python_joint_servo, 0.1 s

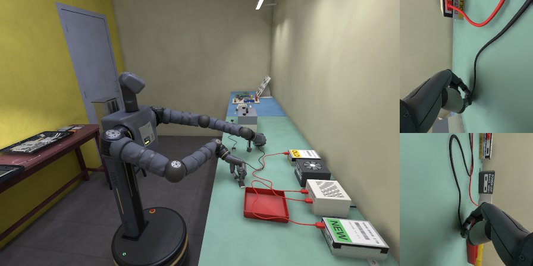R joints 71 9 -83 80 15 -95 32, 646 -60 14, 23 -68 -70, 95 32 0, 0, tips 16 41 122, 17 54 123, 7 44 69, -10 41 61, -20 40 55. L joints 74 25 -77 52 19 -78 27, 736 372 13, -11 71 -70, -99 -16 0, 0, tips 16 -37 123, 17 -54 123, 6 -44 68, -10 -41 60, -21 -40 55. Torso joints 586. Base. Camera 706 -928 627, -26 89 -37, 96 26 -6
right.servo_j([1.240, 0.152, -1.444, 1.398, 0.254, -1.654, 0.566])
right.gripper.move(0.000)
right.move_thumb(0.016, 0.041, 0.122)
right.move_index(0.017, 0.054, 0.123)
right.move_middle(0.007, 0.044, 0.069)
right.move_ring(-0.010, 0.041, 0.061)
right.move_little(-0.020, 0.040, 0.055)
left.servo_j([1.295, 0.433, -1.346, 0.906, 0.327, -1.368, 0.475])
left.gripper.move(0.000)
left.move_thumb(0.016, -0.037, 0.123)
left.move_index(0.017, -0.054, 0.123)
left.move_middle(0.006, -0.044, 0.068)
left.move_ring(-0.010, -0.041, 0.060)
left.move_little(-0.021, -0.040, 0.055)
torso.move(0.586)
base.move(0.000, 0.000, 0.000)

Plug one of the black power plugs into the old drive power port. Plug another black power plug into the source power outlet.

right.move_thumb(0.016, 0.040, 0.122)
right.move_index(0.016, 0.053, 0.123)
right.move_middle(0.007, 0.044, 0.067)
right.move_ring(-0.010, 0.041, 0.059)
left.servo_j([1.295, 0.433, -1.346, 0.905, 0.327, -1.367, 0.475])
left.move_thumb(0.016, -0.038, 0.122)
left.move_index(0.017, -0.053, 0.123)
left.move_little(-0.021, -0.040, 0.054)
